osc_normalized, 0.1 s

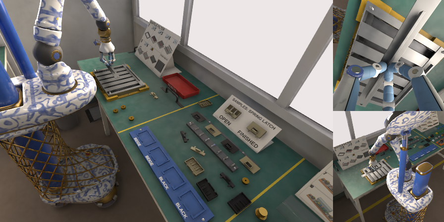R 366 201 97, 1 1 -100, 100 0 1, 0, tips 0 -12 144, 6 2 144, -4 2 145. Base. Camera 88 -918 677, 42 63 -66, 86 -51 6

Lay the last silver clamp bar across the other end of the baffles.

[0.000, 0.000, 0.000, 0.000, 0.000, 0.000, 0.82, 0.000, 0.000, 0.000, 0.000, 0.000, 0.000, 0.000, 0.000, 0.000, -0.007, -0.007, 0.000]
